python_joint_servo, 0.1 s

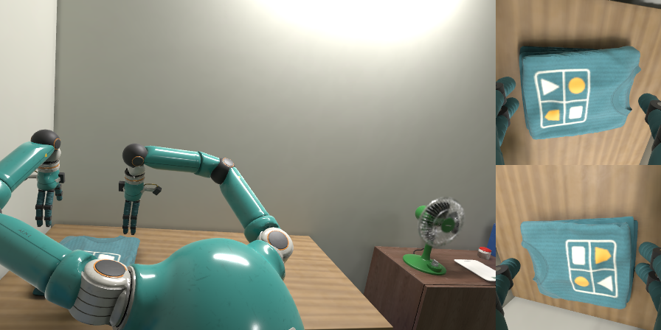R joints 149 34 -78 87 102 -103 -68, 473 50 259, 31 -14 -94, -84 43 -34, 120, tips 0 -69 146, 12 68 147, -12 67 146. L joints 123 74 -59 81 -82 102 15, 600 269 259, 23 -11 -97, 89 -39 25, 125, tips 0 71 146, 12 -71 147, -12 -70 147. Torso joints 355. Base. Camera -525 395 669, 77 -61 -18, -60 -79 14
right.servo_j([2.601, 0.585, -1.355, 1.517, 1.789, -1.793, -1.190])
right.gripper.move(0.120)
right.move_thumb(0.000, -0.069, 0.146)
right.move_index(0.012, 0.068, 0.147)
right.move_middle(-0.012, 0.067, 0.146)
left.servo_j([2.148, 1.285, -1.027, 1.409, -1.438, 1.783, 0.261])
left.gripper.move(0.125)
left.move_thumb(0.000, 0.071, 0.146)
left.move_index(0.012, -0.071, 0.147)
left.move_middle(-0.012, -0.070, 0.147)
torso.move(0.355)
base.move(0.000, 0.000, 0.000)

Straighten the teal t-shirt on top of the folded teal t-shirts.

finish()
